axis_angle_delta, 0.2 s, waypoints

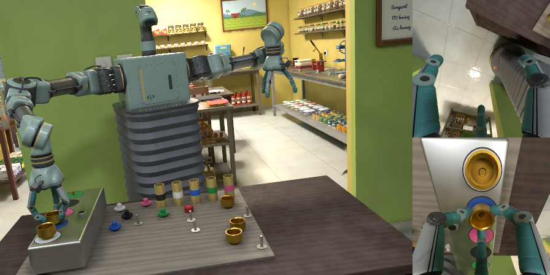R 511 -501 127, 0 0 -100, -75 -66 0, 40, tips 0 -28 145, 27 12 146, -23 14 146. L 305 439 338, 0 -1 -100, 53 -85 0, 142, tips 0 82 147, 71 -41 147, -71 -41 147. Base. Camera 1654 -521 561, -88 41 -23, 44 89 -10

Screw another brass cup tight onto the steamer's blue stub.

right position: -0.1 0.0 0.1; rotation: 0.00 0.00 -1.00 32.0; gripper: 2.5; thumb: 0.0 1.4 -0.5; index: -2.2 -0.8 -0.9; middle: 1.7 -1.1 -0.8
left position: 0.0 0.0 0.0; rotation: -0.98 -0.09 0.15 0.1
base: 0.0 0.0 0.0
